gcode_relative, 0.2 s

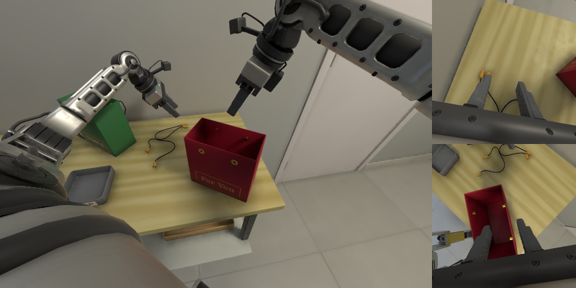R 438 200 263, -6 41 -91, 99 14 0, 45. L 482 474 131, 44 -30 -85, -66 -75 -8, 45. Base. Head 33 44. Camera 109 45 474, 61 40 -69, 55 -84 0

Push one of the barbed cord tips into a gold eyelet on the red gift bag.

T1 G91 G1 X4.1 Y9.7 Z-9.8 A-0.4 B-0.2 C0.6 S45.0
T2 G91 G1 X21.5 Y19.4 Z-34.6 A0.7 B5.1 C0.7 S44.6
